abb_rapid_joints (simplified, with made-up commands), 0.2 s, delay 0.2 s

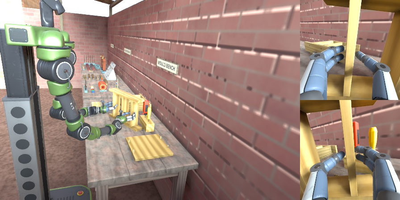R joints -42 12 64 130 -32 -48, 576 233 130, 89 43 17, 44 -90 0, 26, tips 0 -21 144, 12 22 146, -12 21 146. L joints 53 -16 95 102 -70 -21, 467 462 131, 89 43 17, 43 -90 0, 27, tips 0 22 144, 12 -22 146, -12 -22 146. Torso joints 588. Base. Camera 195 -1178 745, 33 89 -31, 94 -32 8
T_ROB_R: MoveAbsJ [-41.8,12.2,64.1,129.9,-32.5,-47.7], v10, fine, tool0;
T_ROB_R: g_MoveTo 25.7;
T_ROB_R: Set_thumb [0.0,-21.3,144.2];
T_ROB_R: Set_index [11.5,21.6,145.8];
T_ROB_R: Set_middle [-11.5,21.4,145.8];
T_ROB_L: MoveAbsJ [53.0,-16.1,94.8,102.2,-69.9,-21.4], v10, fine, tool0;
T_ROB_L: g_MoveTo 27.0;
T_ROB_L: Set_thumb [0.0,21.8,144.2];
T_ROB_L: Set_index [11.5,-22.2,146.4];
T_ROB_L: Set_middle [-11.5,-22.4,146.1];
Set_torso [587.5];
Set_base [0.0,0.0,0.0];

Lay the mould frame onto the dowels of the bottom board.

T_ROB_R: MoveAbsJ [-41.4,13.7,62.2,129.6,-32.8,-47.5], v40, fine, tool0;
T_ROB_R: g_MoveTo 31.6;
T_ROB_R: Set_thumb [0.0,-24.9,145.5];
T_ROB_R: Set_index [11.5,24.1,146.8];
T_ROB_R: Set_middle [-11.5,23.8,146.7];
T_ROB_L: MoveAbsJ [52.3,-14.9,94.1,102.2,-69.1,-20.9], v30, fine, tool0;
T_ROB_L: g_MoveTo 31.8;
T_ROB_L: Set_thumb [0.0,24.8,145.0];
T_ROB_L: Set_index [11.5,-24.1,147.0];
T_ROB_L: Set_middle [-11.5,-24.1,147.2];
